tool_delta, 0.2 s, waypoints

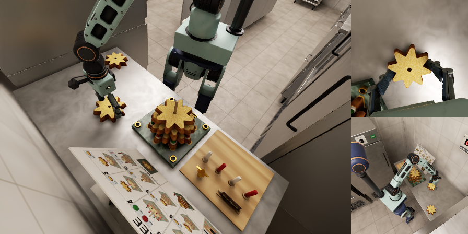R -217 585 427, 0 100 -1, -73 0 69, 107. Base. Camera 608, 9 82 56, 99 -11 0

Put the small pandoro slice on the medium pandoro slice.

R499499481500500500497 B500500500
